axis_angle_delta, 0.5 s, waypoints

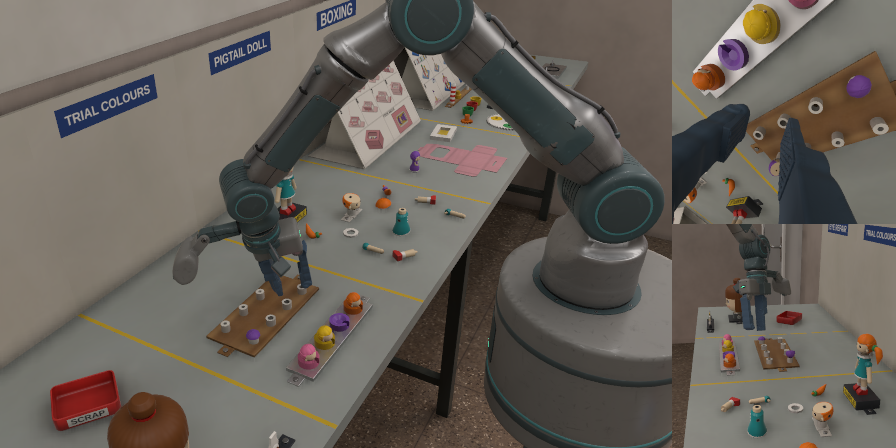R 537 163 91, 0 -33 -95, 82 54 -19, 36. Base. Camera 51 932 760, 37 -77 -51, -90 -43 -1

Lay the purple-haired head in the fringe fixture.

position: 7.6 -6.6 -1.3; rotation: -0.39 -0.43 -0.81 41.5
base: 0.0 0.0 0.0
